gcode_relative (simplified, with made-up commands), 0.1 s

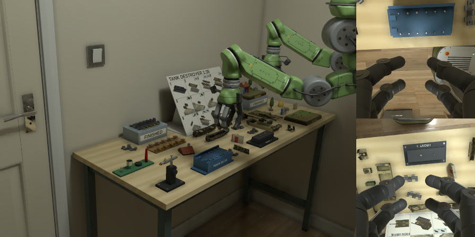R 457 10 258, 0 0 -100, 0 100 0, 27, tips 18 -22 146, 18 21 146, -18 21 146, -18 -21 146. L 344 430 190, 0 0 -100, 0 -100 0, 29, tips 18 22 147, 18 -22 147, -18 -22 147, -18 22 147. Base. Camera -470 1452 658, 69 -65 -33, -68 -73 3

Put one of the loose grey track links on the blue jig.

T1 G91 G1 X0.0 Y0.0 Z0.0 A0.0 B0.0 C0.0 S29.4
T2 G91 G1 X0.0 Y0.0 Z0.0 A0.0 B0.0 C0.0 S28.7
M100 (base) 20.2 -20.0 2.9
